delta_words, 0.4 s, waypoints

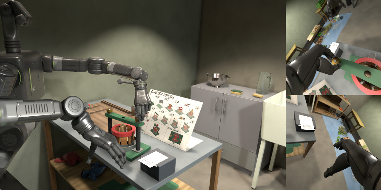R -124 445 703, 0 100 0, 100 0 -4, 96, tips 15 -12 123, 21 106 124, 4 106 125, -13 107 122, -28 104 102. L -13 430 1068, 1 100 0, -15 0 99, 20, tips 28 -29 124, 19 -68 126, 4 -60 124, -11 -43 56, -22 -42 51. Base. Camera 1434, 0 28 96, 100 -1 0

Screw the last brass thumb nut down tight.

R left 1 tipaway 0t500500500 L left 6 up 6 near 3 cw 1 tipleft 1 open 5t500503500i499497500m499496500r500500500l501501501 B500500500
